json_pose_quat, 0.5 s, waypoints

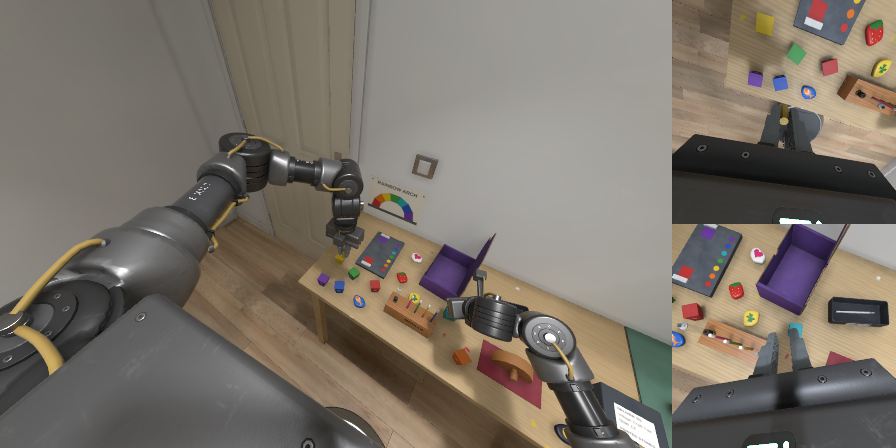R 575 -140 189, 59 11 -80, 42 -89 18, 17. L 550 234 232, 0 0 -100, -3 -100 0, 12. Base. Camera 123 38 828, 63 33 -70, 47 -88 0
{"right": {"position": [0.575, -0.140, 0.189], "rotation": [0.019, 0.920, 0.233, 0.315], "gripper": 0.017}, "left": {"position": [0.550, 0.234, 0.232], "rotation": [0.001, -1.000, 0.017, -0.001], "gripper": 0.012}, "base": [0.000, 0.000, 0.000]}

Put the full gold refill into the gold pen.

{"right": {"position": [0.547, -0.073, 0.168], "rotation": [-0.030, 0.937, 0.084, 0.338], "gripper": 0.018}, "left": {"gripper": 0.007}}
